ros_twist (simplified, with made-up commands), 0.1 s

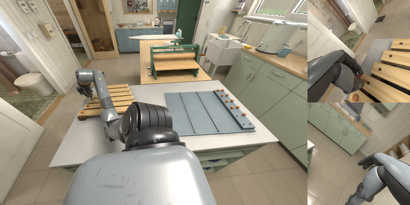R 586 -68 339, 0 0 -100, 100 0 0, 96, tips 17 -13 122, 29 106 123, 6 107 125, -18 107 121. L -332 696 104, 1 0 -100, 83 -55 0, 8, tips 16 -34 123, 25 -60 124, 6 -58 125, -14 -43 57. Base. Head 83 45. Camera 60 81 587, 9 71 -70, 99 -12 0

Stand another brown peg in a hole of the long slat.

right_twist: {linear: {x: 0.000, y: 0.000, z: 0.000}, angular: {x: 0.00, y: 0.00, z: 0.00}}
right_gripper: {position: 0.096}
right_thumb: {thumb_x: 0.000, thumb_y: 0.000, thumb_z: 0.000}
right_index: {index_x: 0.000, index_y: 0.000, index_z: 0.000}
right_middle: {middle_x: 0.000, middle_y: 0.000, middle_z: 0.000}
right_ring: {ring_x: 0.000, ring_y: 0.000, ring_z: 0.000}
left_twist: {linear: {x: -0.002, y: -0.003, z: -0.026}, angular: {x: 0.00, y: 0.00, z: 0.00}}
left_gripper: {position: 0.000}
left_thumb: {thumb_x: 0.000, thumb_y: 0.000, thumb_z: 0.000}
left_index: {index_x: 0.000, index_y: 0.000, index_z: 0.000}
left_middle: {middle_x: 0.000, middle_y: 0.000, middle_z: 0.000}
left_ring: {ring_x: 0.000, ring_y: 0.000, ring_z: 0.000}
cmd_vel: {linear: {x: 0.000, y: 0.000}, angular: {z: 0.00}}
head: {pan: 0.00, tilt: 0.00}
